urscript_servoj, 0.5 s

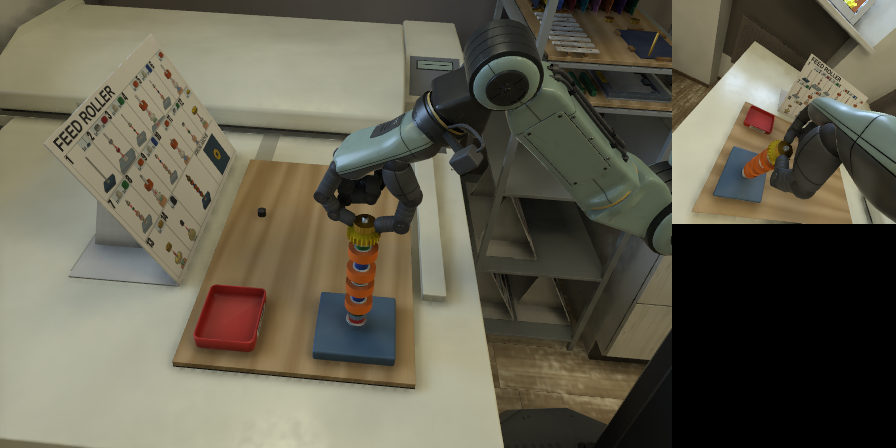R joints -4 9 124 -15 -98 20, 576 0 218, 0 1 -100, 93 -38 -1, 11, tips 22 34 129, 24 76 130, 8 52 78, -13 50 70. Torso joints 830. Base. Camera 659 532 663, -7 -77 -64, -100 6 3
servoj([-0.0684, 0.1498, 2.1558, -0.2623, -1.7104, 0.3444])
rq_move(230)
set_thumb([0.022, 0.034, 0.129])
set_index([0.024, 0.076, 0.130])
set_middle([0.008, 0.052, 0.078])
set_ring([-0.013, 0.050, 0.070])
set_torso([0.830])
set_base([0.000, 0.000, 0.0000])

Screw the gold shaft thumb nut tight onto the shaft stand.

servoj([-0.2239, 0.2506, 2.0152, -0.6485, -1.9321, 0.8737])
rq_move(255)
set_thumb([0.022, 0.037, 0.127])
set_index([0.025, 0.071, 0.128])
set_middle([0.008, 0.053, 0.076])
set_ring([-0.014, 0.052, 0.068])
set_base([0.000, 0.000, -0.0001])
